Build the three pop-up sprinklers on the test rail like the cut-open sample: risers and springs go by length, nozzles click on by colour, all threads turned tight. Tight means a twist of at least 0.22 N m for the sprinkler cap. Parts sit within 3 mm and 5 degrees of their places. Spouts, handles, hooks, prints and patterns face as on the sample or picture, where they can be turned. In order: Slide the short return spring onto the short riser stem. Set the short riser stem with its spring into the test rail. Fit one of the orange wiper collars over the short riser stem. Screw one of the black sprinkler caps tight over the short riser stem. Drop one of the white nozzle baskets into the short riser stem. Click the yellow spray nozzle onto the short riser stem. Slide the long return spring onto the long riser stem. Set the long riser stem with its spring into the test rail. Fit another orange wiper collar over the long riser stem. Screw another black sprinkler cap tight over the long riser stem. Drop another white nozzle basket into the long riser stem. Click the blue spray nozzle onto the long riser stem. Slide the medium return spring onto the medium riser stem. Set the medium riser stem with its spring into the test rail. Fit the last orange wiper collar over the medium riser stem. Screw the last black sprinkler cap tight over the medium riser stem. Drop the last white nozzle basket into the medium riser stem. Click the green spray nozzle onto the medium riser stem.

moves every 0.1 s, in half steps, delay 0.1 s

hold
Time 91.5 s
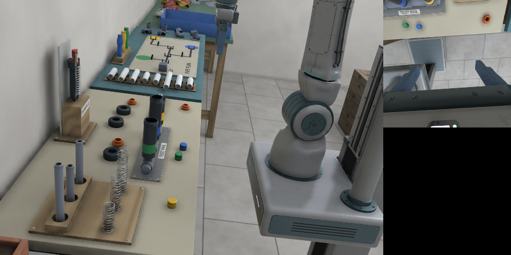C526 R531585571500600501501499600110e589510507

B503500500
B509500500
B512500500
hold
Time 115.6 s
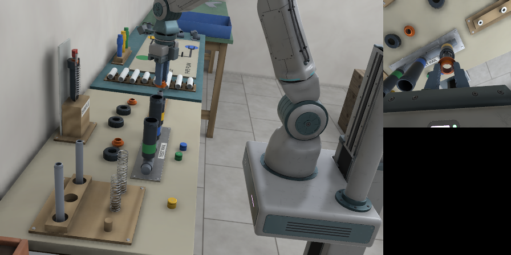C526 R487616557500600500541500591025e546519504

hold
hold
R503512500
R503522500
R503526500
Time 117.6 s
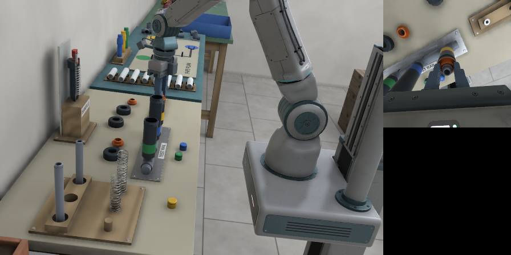C526 R487627557500600500541500591035e541522506

hold
R500492500
R500472500500498500500
R498456506500494500500
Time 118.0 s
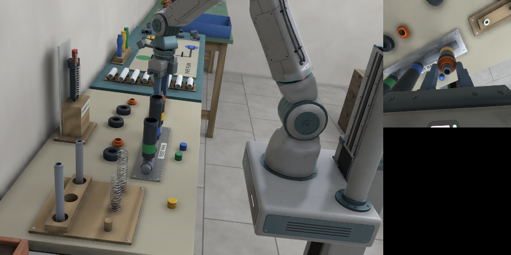C526 R487625557500600500541500591035e542521505

R488452516500490500500
R471464533500484500533
R454488553498478499500
R441510568498476499500
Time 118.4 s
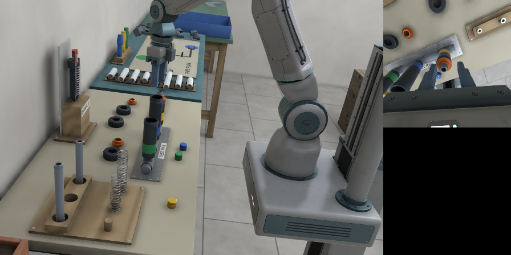C526 R482617564500600500530500595068e539523509

R436526577500474500500
R434536575500474503500
R435540574500474503500
R435544574500472500500
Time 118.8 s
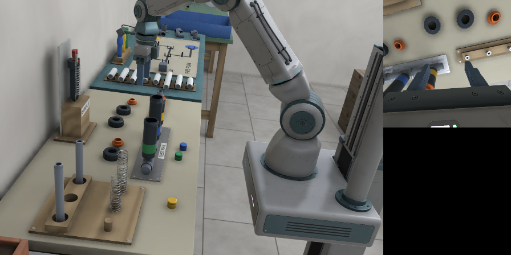C526 R468624580500600500511500599068e525536521

R440550572500472500500
R446560565502474501500
R455572551502474501500
R467580535500476503500
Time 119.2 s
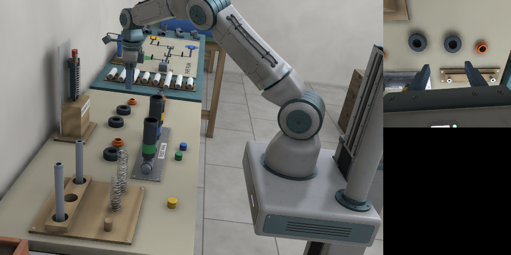C526 R456636593501600500491500600068e515553535

R483580520500480503500e477550523
R495568506502486501500
R498550499502492501500
R500532500
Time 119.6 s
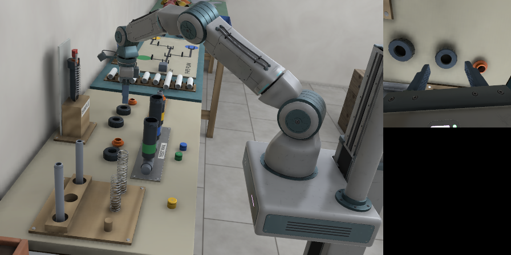C526 R453651595500600500480500598068e511561538

R502514501
hold
hold
hold
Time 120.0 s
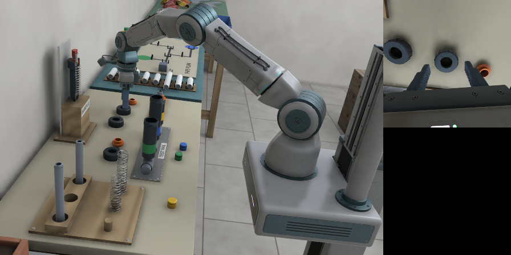C526 R453653595500600500480500598068e511562538

R498516499
R497534497
R497538497
R498530499
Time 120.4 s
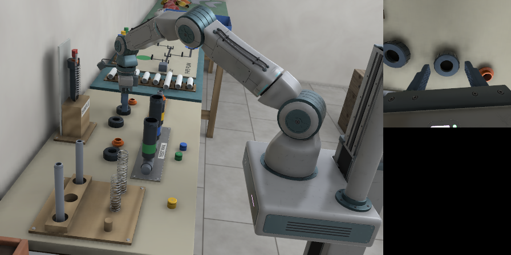C526 R453659595500600500480500598068e510564539

R501516498
hold
R500500500
R500500500500500500479
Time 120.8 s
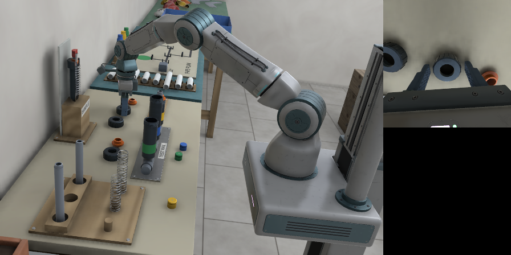C526 R453661595500600500480500598068e510565539

hold
hold
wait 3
R503476497500496500500
R504450493500490500500
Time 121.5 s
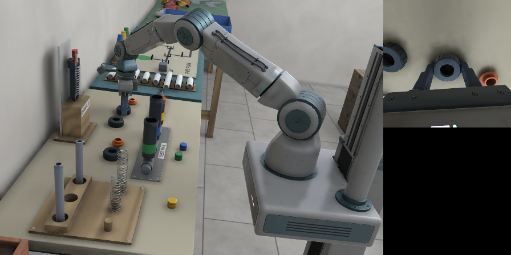C526 R453660595500600500480500598053e510564539

R508434488500480500500
R514436483500470500500
R520438477500464500500
R525440471500462500500
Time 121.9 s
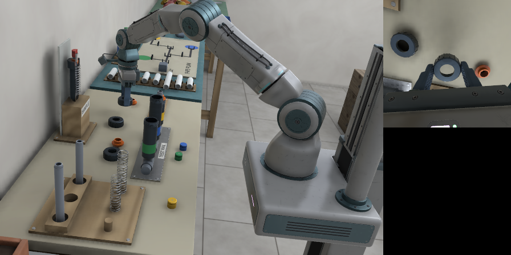C526 R455647592499600500463500593053e515553536

R529444467498462499500
R532450464498464499500
R534454461500464500500
R536456459500464500500
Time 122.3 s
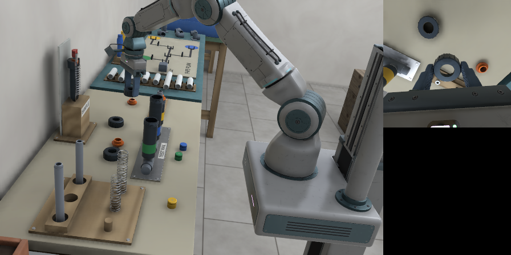C526 R462636585500600500439500579053e523541531

R537456461500464500500e539452468
R536458459500462500500
R535458457498462499500
R537458458500464497500
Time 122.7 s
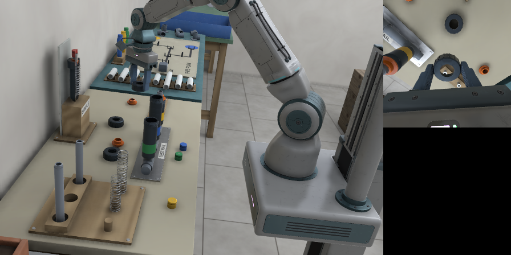C526 R470626576499600500419499559053e533531524

R538458459500464500500
R538458456500464500500
R538460456500464500500
R538468456498464499500
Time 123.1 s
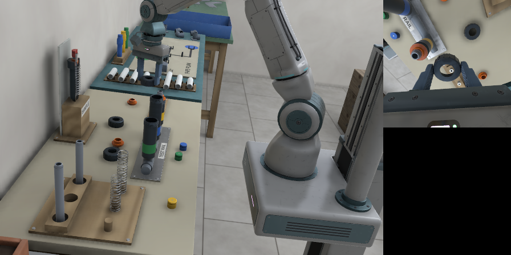C526 R478617567500600500406499535053e544522519

R540482455498466499500
R538496456500470500500
R526512470500482500500
R512524486
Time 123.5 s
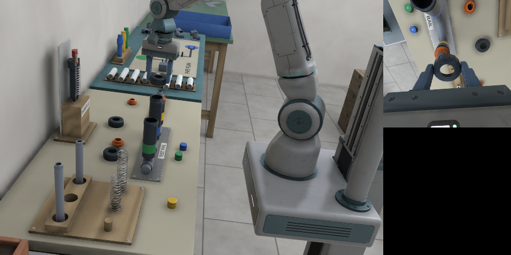C526 R487615558500600500401499512053e553517515

R503520497
hold
hold
hold
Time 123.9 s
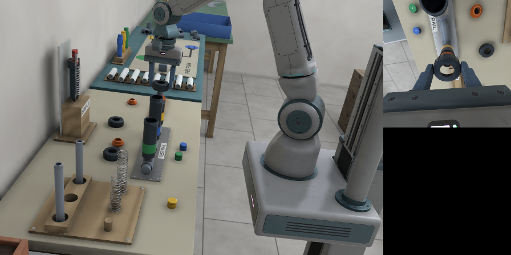C526 R488618557500600500401500511053e552518515

R497508500
R497518500
R498524499
R500524500
